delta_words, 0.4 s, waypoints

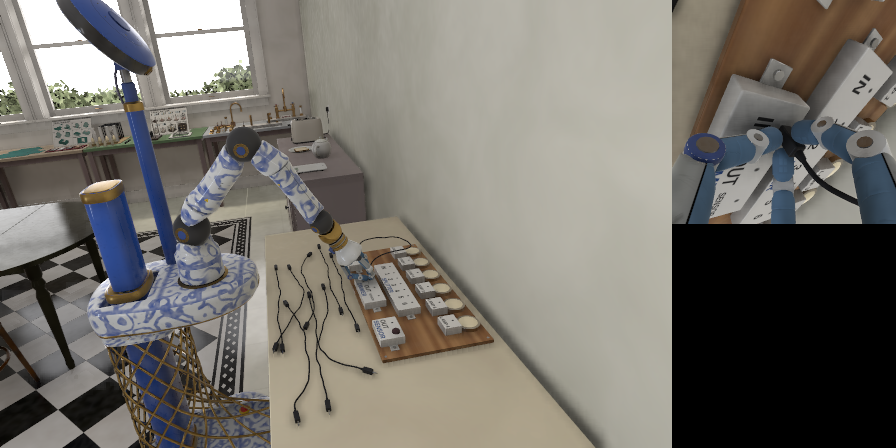R 43 697 1243, 53 84 9, 83 -54 13, 11, tips 0 -10 143, 16 6 145, -12 6 144. Base. Camera 750, -3 38 93, 100 9 0

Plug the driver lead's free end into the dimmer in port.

R left 21 up 43 near 5 tipaway 0 open 13t500491503i504504502m495504502 B500500500
